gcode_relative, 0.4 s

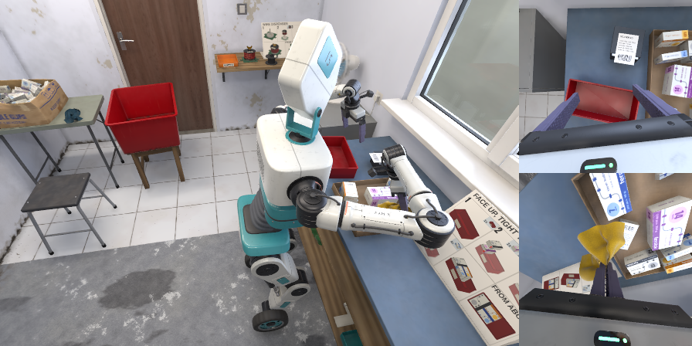R 489 -137 159, 38 -23 -89, 55 83 2, 3. L 462 321 209, 31 6 -95, 19 -98 0, 128. Base. Camera -185 -707 955, 12 72 -68, 99 -15 1

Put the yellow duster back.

T1 G91 G1 X-0.9 Y-1.4 Z-0.8 A0.0 B0.0 C0.0 S1.0
